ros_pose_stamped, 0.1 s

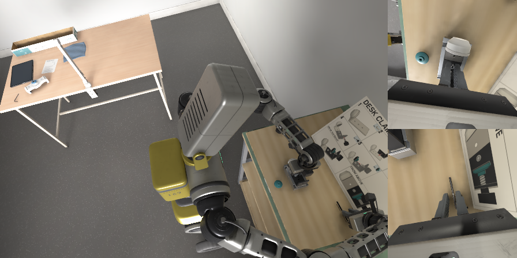R 571 -246 62, -2 42 -91, 100 4 0, 17. L 448 -47 67, 0 0 -100, 100 3 0, 9. Base. Camera 42 -331 1106, 0 52 -86, 97 -20 -11
right_pose: {position: {x: 0.5714, y: -0.2465, z: 0.0621}, orientation: {x: -0.675, y: -0.705, z: -0.151, w: 0.155}}
right_gripper: {position: 0.0169}
left_pose: {position: {x: 0.4480, y: -0.0473, z: 0.0667}, orientation: {x: 0.696, y: 0.718, z: 0.002, w: 0.001}}
left_gripper: {position: 0.0089}
base: {forward: 0.0000, left: 0.0000, turn_left: 0.000}

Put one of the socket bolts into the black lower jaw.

right_pose: {position: {x: 0.5717, y: -0.2464, z: 0.0617}, orientation: {x: -0.674, y: -0.706, z: -0.150, w: 0.156}}
left_pose: {position: {x: 0.4480, y: -0.0473, z: 0.0627}, orientation: {x: 0.801, y: 0.599, z: 0.001, w: 0.001}}
left_gripper: {position: 0.0000}
base: {forward: 0.0002, left: 0.0000, turn_left: 0.000}
